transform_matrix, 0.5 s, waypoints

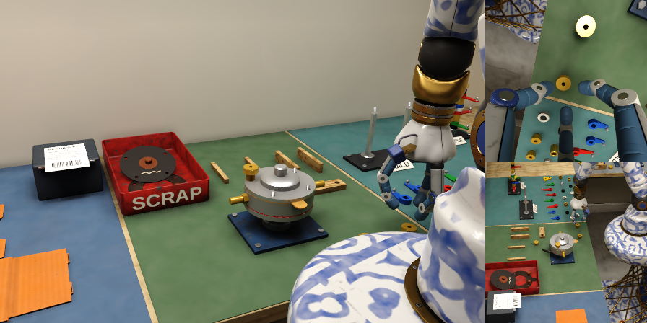R 294 -216 68, 0 1 -100, 93 -37 0, 36, tips 0 -26 147, 23 13 147, -22 13 147. Base. Camera -65 379 429, 75 -52 -42, -56 -83 3
matrix: 0.371 0.929 -0.001 0.294 0.929 -0.371 0.009 -0.216 0.008 -0.004 -1.000 0.068; gripper: 0.036; thumb: 0.000 -0.026 0.147; index: 0.023 0.013 0.147; middle: -0.022 0.013 0.147
base: 0.000 0.000 0.000

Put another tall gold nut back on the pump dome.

matrix: 0.109 0.994 0.003 0.290 0.994 -0.109 0.001 -0.218 0.001 0.003 -1.000 0.052; gripper: 0.037; index: 0.022 0.013 0.147
